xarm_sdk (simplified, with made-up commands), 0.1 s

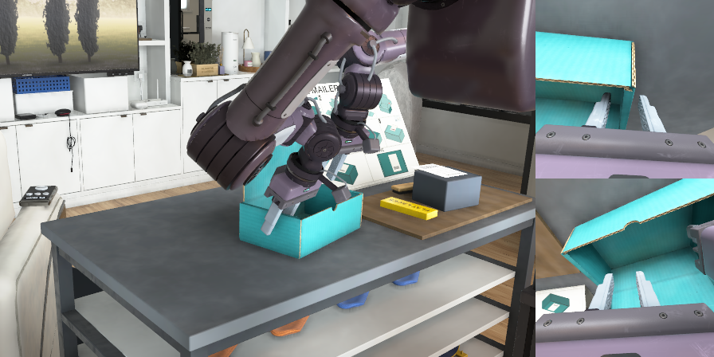R 469 -85 129, 44 -4 -89, 9 100 0, 32. L 454 58 56, 44 9 -89, -21 98 -1, 40. Base. Camera -392 796 462, 74 -62 -27, -64 -77 2
right.set_servo_cartesian([468.5, -84.6, 129.4, -180.0, 26.5, 174.6])
right.set_gripper_position(249)
left.set_servo_cartesian([453.5, 58.5, 55.6, -179.5, 26.9, -167.8])
left.set_gripper_position(309)
base.move(0.0, 0.0, 0.0)

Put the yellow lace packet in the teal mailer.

right.set_servo_cartesian([461.7, -135.5, 127.8, -179.8, 22.2, 176.4])
right.set_gripper_position(535)
left.set_servo_cartesian([441.2, 59.9, 95.1, -172.1, 25.8, -165.5])
base.move(-0.1, 0.2, 0.0)
